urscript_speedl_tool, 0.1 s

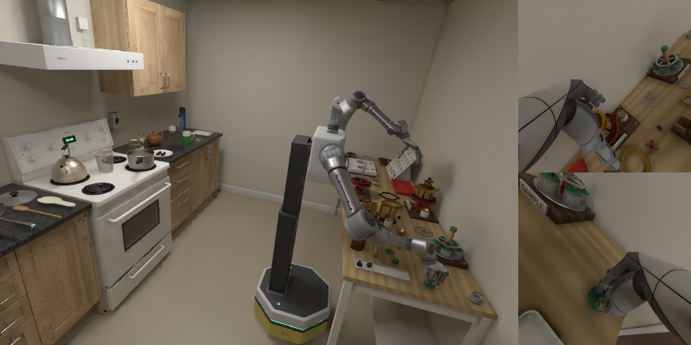R 904 902 1027, 0 100 0, 100 0 -1, 6, tips 16 38 134, 26 59 135, 7 60 135, -11 44 68. L 1074 528 1784, 0 100 0, -84 0 54, 104, tips 9 10 133, 25 -112 135, 7 -113 135, -11 -113 131. Base. Camera 1772, 3 37 93, 100 -9 0

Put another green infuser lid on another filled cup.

speedl(in_tool([-0.047, 0.135, -0.088, -0.01, 0.00, 0.18]), a=5) # right
rq_move(255) # right
set_thumb([0.000, 0.002, -0.009]) # right
set_index([0.000, 0.000, 0.000]) # right
set_middle([0.004, -0.008, -0.010]) # right
set_ring([0.000, 0.000, 0.000]) # right
speedl(in_tool([0.000, 0.000, 0.000, 0.00, 0.00, 0.00]), a=5) # left
rq_move(0) # left
set_thumb([0.000, 0.000, 0.000]) # left
set_index([0.000, 0.000, 0.000]) # left
set_middle([0.000, 0.000, 0.000]) # left
set_ring([0.000, 0.000, 0.000]) # left
set_base([0.000, 0.000, 0.00])
